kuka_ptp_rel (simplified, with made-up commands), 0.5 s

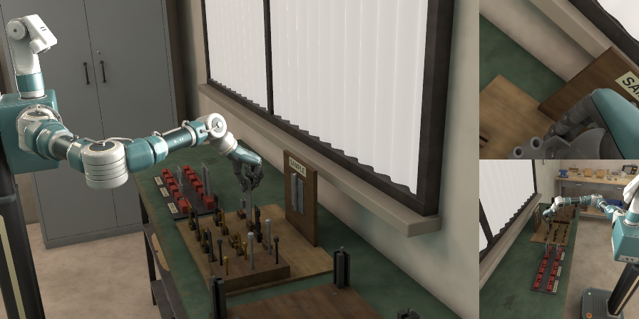R joints 81 66 -79 95 67 -61 33, 615 -322 928, 1 -1 -100, 100 1 1, 0, tips 15 39 124, 25 51 126, 6 53 125, -9 41 57, -21 40 52. Torso joints 629. Base. Camera 187 -1647 1490, 28 90 -33, 95 -31 -6

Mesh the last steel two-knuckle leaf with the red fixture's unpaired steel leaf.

PTP_REL {A1 2.36, A2 0.44, A3 1.48, A4 4.19, A5 0.20, A6 -4.90, A7 2.81}
SET_ring({ring_x -0.5, ring_y 2.7, ring_z -1.9})
SET_little({little_x -0.5, little_y 1.2, little_z -0.4})
